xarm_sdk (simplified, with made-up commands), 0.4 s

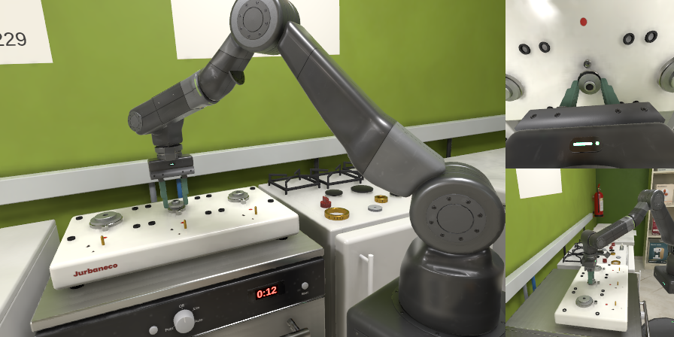R 653 223 945, 0 0 -100, 26 97 0, 41. Base. Camera -159 528 1215, 80 -56 -23, -58 -81 -7
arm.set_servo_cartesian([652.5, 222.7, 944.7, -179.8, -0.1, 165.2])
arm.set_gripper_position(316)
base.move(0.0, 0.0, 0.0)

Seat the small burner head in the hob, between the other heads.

arm.set_servo_cartesian([652.0, 222.7, 939.7, -179.8, 0.0, 165.2])
arm.set_gripper_position(239)
base.move(0.1, 0.0, 0.0)
